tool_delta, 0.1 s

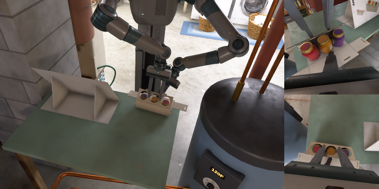R 99 849 937, -11 95 -30, -94 0 34, 53. L 121 933 1000, -52 67 -54, -72 0 70, 0. Base. Camera 951, 2 67 75, 100 -3 0

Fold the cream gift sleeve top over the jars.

R495500505500493500500 L494500503500498500501
